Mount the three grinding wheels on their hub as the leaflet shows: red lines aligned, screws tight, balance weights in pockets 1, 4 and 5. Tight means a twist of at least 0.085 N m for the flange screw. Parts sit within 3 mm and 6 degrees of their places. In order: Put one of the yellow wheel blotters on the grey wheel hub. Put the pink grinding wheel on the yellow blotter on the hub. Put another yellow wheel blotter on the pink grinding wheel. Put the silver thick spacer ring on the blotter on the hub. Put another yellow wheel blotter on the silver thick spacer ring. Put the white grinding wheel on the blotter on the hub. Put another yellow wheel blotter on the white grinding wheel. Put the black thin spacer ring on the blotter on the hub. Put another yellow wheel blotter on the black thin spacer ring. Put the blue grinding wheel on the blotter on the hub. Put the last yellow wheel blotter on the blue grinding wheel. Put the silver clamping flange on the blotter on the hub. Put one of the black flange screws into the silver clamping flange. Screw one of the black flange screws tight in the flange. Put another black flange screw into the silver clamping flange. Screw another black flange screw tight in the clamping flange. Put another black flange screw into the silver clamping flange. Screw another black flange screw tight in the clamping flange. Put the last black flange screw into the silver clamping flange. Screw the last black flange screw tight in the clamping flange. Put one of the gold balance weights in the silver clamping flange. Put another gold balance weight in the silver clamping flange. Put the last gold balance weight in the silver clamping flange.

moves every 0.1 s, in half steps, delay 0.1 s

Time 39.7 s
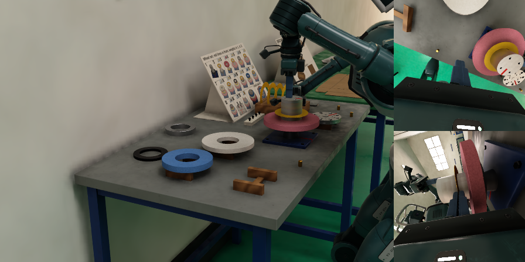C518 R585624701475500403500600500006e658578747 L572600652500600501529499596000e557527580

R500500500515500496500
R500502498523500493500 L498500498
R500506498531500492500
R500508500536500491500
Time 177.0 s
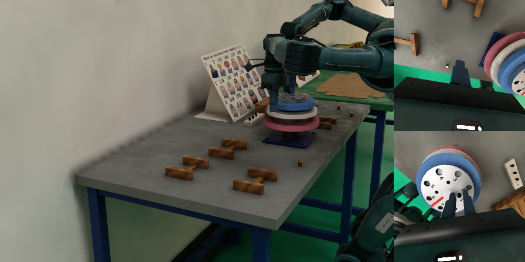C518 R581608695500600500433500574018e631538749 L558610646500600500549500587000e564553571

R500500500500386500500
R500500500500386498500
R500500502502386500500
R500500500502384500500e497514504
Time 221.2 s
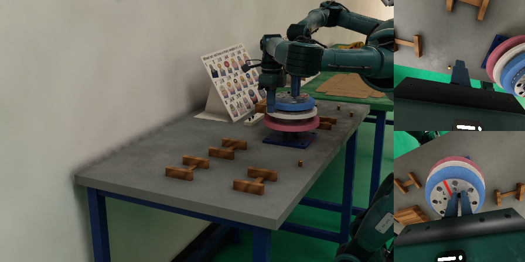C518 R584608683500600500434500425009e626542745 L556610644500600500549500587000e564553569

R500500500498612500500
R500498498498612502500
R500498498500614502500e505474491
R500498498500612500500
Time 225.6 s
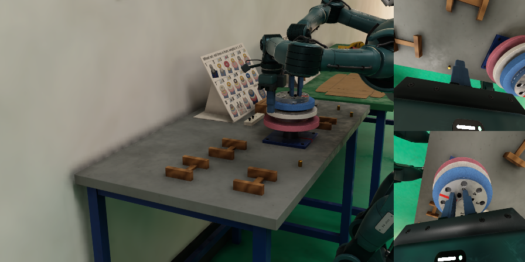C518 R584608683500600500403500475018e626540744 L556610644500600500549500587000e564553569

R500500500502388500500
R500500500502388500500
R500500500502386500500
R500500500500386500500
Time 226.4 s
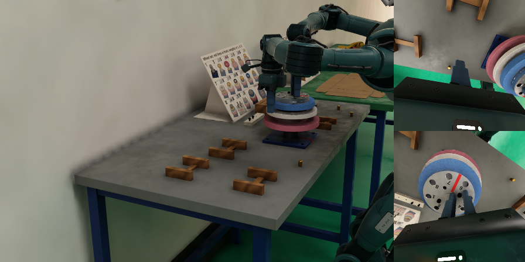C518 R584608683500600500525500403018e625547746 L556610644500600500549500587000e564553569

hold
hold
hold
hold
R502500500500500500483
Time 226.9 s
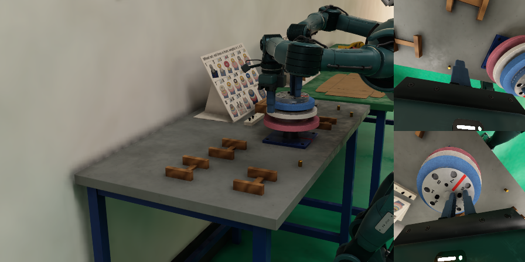C518 R584608683500600500540500408018e625547746 L556610644500600500549500587000e564553569

hold
hold
hold
R500500500500504500500
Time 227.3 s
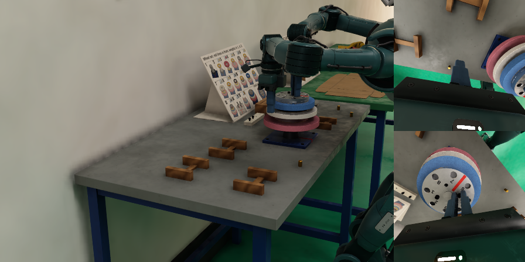C518 R584608683500600500540500408009e625547746 L556610644500600500549500587000e564553569

R500500500500524500500
R500500500500548500500
R500500500500576500500
R500500500500598500500
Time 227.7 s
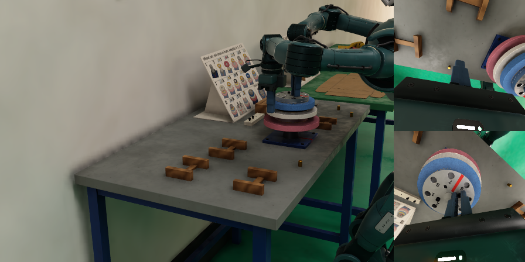C518 R584608683500600500524500403009e625547746 L556610644500600500549500587000e564553569

R500500500498610500500e503480494
R500500500498612500500
R500500500498612500500
R500500500498612500500
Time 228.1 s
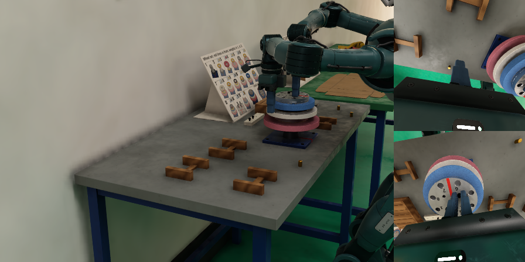C518 R584608683500600500451500413009e626543745 L556610644500600500549500587000e564554569

R500500500498614500500
R500500500500614500500e503476492
R500498500500612500500
R500498500500612500500
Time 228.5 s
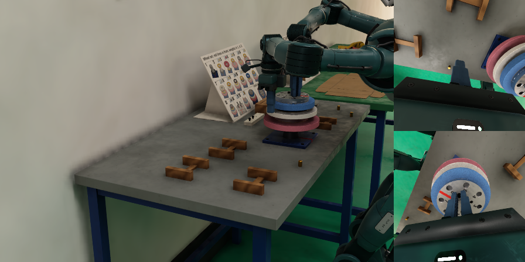C518 R584608683500600500403500475009e626540744 L556610644500600500549500587000e564553569

R500498500498612500500
R502498500498614500500e508472489
R502498500500614500500
R502498500500612500500
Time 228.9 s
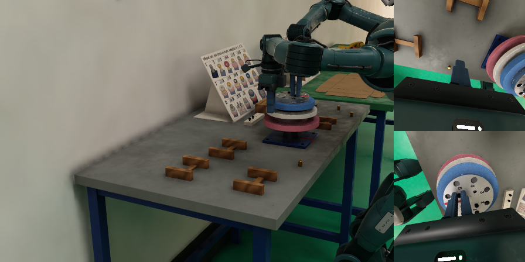C518 R584608683500600499416500554009e627535742 L556610644500600500549500587000e564553569

R502498500500612500500
R502498498498612500500
R502498498498612500500e507468481
R502498498498612500500
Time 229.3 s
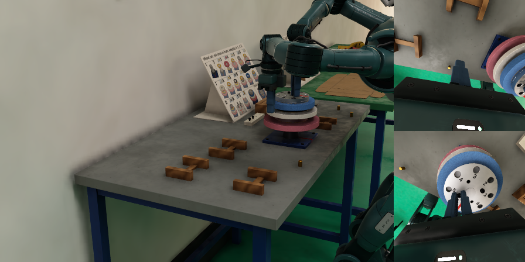C518 R584608683499600500481500598009e629530739 L556610644500600500549500587000e564554569

R502498498498612500500
R502498498498612498500
R502498498498612498500
R503498496498612500500
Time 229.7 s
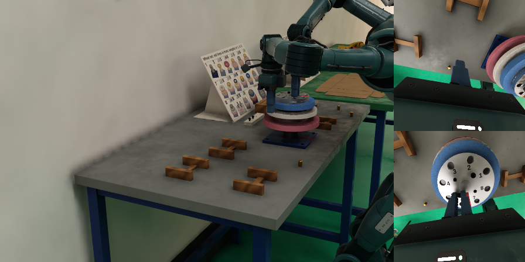C518 R584608683500600500558500581009e630523735 L556610644500600500549500587000e564553569

R503498496498612500500e511464465
R501498496498610500500
R501498496498590500500
R501498496500566500500
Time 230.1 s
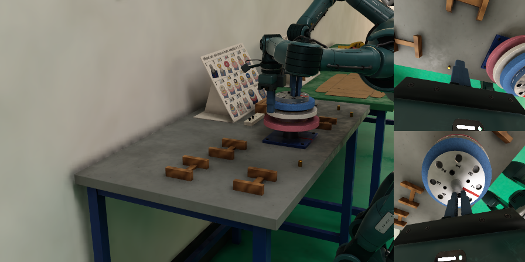C518 R584608683500600500599500514009e632516728 L556610644500600500549500587000e564553569

R501498496500536500500
hold
hold
R500500500500500500500
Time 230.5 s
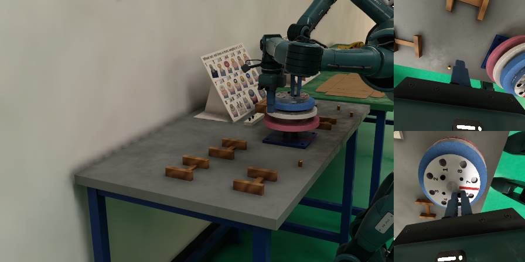C518 R584608683500600501599500483009e633514725 L556610644500600500549500587000e564553569

hold
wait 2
R500498498498476500510
R501498496498448500509
R501498496500420500500
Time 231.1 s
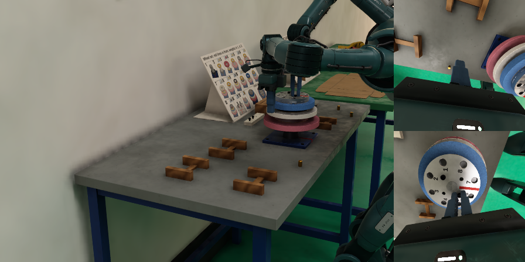C518 R584608683500600500599500488009e633514726 L556610644500600500549500587000e564553569

R500500500502400500500
R500500500502390500500
R500500500500388500500
R500500500500388500500
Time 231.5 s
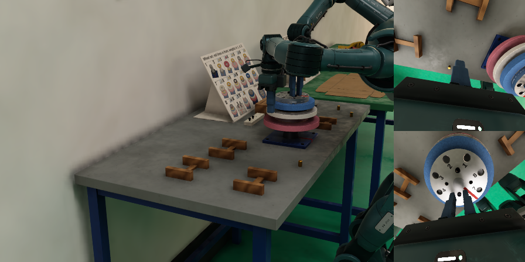C518 R584608683500600500585500553018e631520732 L556610644500600500549500587000e564553569

R500502502502388500500
R500502502502388500500
R500500500502386500500
R500500500500388500500e496524516
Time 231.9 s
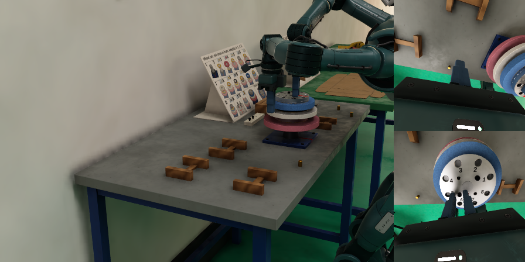C518 R584608683500600500520500598018e629527738 L556610644500600500549500587000e564553569

R500500500500386500500
R500500500502388500500
R500500500502388500500
R500502500500388500500
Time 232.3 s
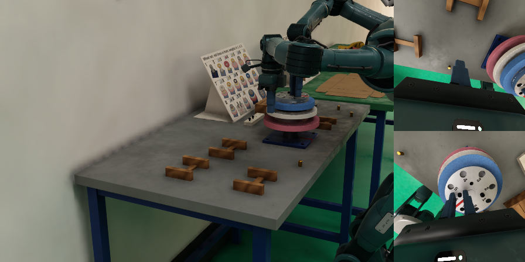C518 R584608683500600500442500582018e628532741 L556610644500600500549500587000e564554569

R500500500500386500500
R500500500502386500500e497516508
R500500500502388500500
R500500500502388500500
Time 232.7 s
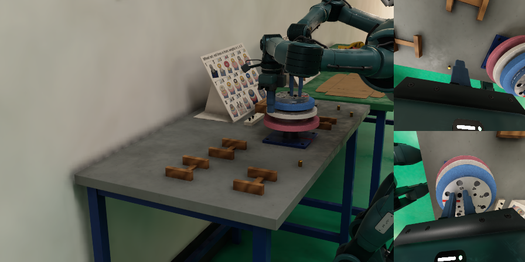C518 R584608683500600500401500514018e627538743 L556610644500600500549500587000e564553569

R500502500500386498500
R500500502500386500500
R500500500500388500500
R502500500502388500500e498512502
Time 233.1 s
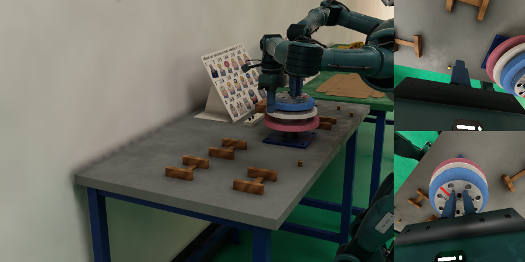C518 R584608683500600500422500437018e626543745 L556610644500600500549500587000e564553569

R500502498502388500500
R500500500502388500500
R500500500502390500500
R500500500500408500500
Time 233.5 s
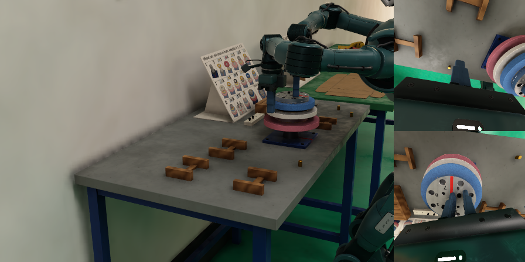C518 R584608683500600500492500400018e625546746 L556610644500600500549500587000e564554569

R500500500500434500500
R500500500500466500500
hold
R500500500500498500500
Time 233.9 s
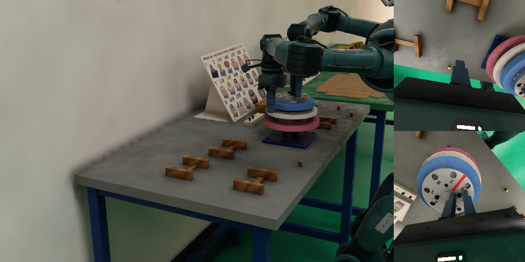C518 R584608683500600500541500409018e625548746 L556610644500600500549500587000e564554569

hold
hold
hold
R498500500500500500483
hold
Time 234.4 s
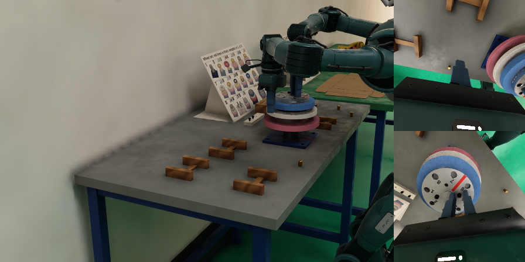C518 R584608683500600500542500409018e625548746 L556610644500600500549500587000e564554569

R500500500
hold
R500500500502504500500
R500502500500524500500
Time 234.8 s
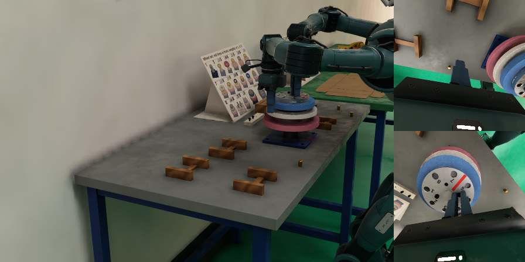C518 R584608683499600499542500409008e625548746 L556610644500600500549500587000e564554569

R500502500500548500500e501486496
R500502500500578500500
R500502500500600500500
R500502500498612500500
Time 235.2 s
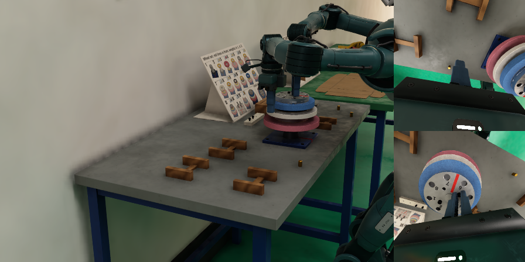C518 R584608683499600500500500400008e625546746 L556610644500600500549500587000e564553569

R500500500498614500500
R500500500498616500500e504480497
R500500500498614500500
R500500498498614500500
